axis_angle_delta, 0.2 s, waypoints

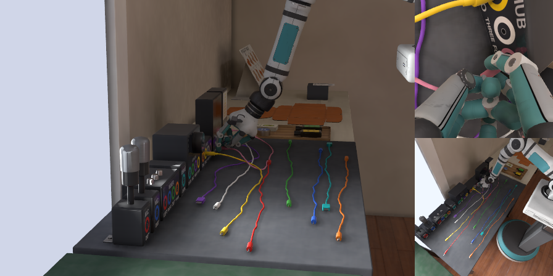R 693 -20 37, 59 0 -81, 25 -95 18, 18, tips 0 16 127, 16 -7 147, 9 15 146, 15 -9 104, 22 9 81. Base. Camera 359 1984 519, 19 -96 -21, -98 -19 0

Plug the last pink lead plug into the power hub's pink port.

position: 0.7 0.0 0.0; rotation: 0.02 1.00 0.09 0.1; gripper: 2.9; thumb: 0.0 1.8 -3.1; index: -0.5 1.0 -0.4; middle: 0.2 -1.1 -0.4; ring: -0.2 -0.8 -1.1; little: -0.2 -0.2 1.3
base: 0.0 0.0 0.0
